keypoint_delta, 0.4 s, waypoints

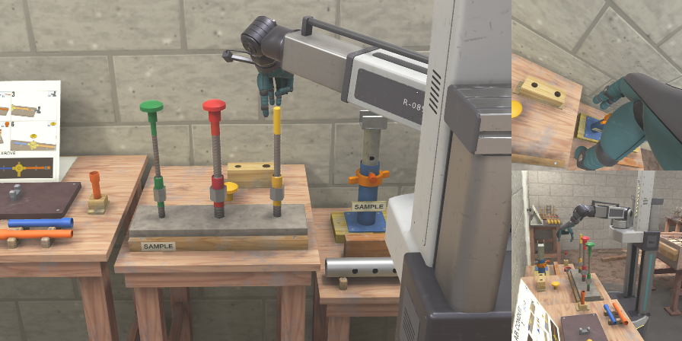R 30 500 1434, 2 100 -1, 31 0 95, 69, tips 15 6 122, 24 90 123, 7 90 123, -8 31 78, -18 32 70. Base. Camera 1566, -1 43 90, 100 2 0

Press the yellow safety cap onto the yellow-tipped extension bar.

R485536566535500498458500505t500500500i500500501m500500500r500500499l500500500 B500500500
